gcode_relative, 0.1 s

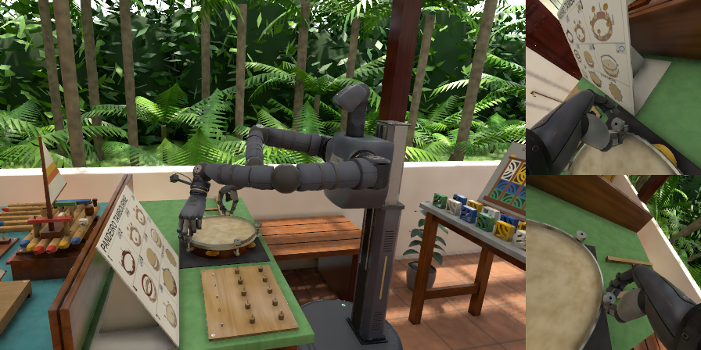R 549 -28 70, 0 0 -100, 84 -54 0, 16, tips 16 31 124, 24 62 126, 6 63 125, -10 43 56, -22 42 51. L 699 200 71, 1 -1 -100, -35 -94 0, 34, tips 15 -22 125, 24 -71 125, 6 -71 125, -10 -40 66, -22 -39 59. Base. Camera 652 1300 581, -17 -95 -26, -99 17 4

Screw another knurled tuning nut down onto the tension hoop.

T1 G91 G1 X0.0 Y0.0 Z0.0 A0.0 B0.0 C0.0 S1.4
T2 G91 G1 X-0.6 Y0.2 Z0.1 A0.4 B0.2 C1.2 S34.1
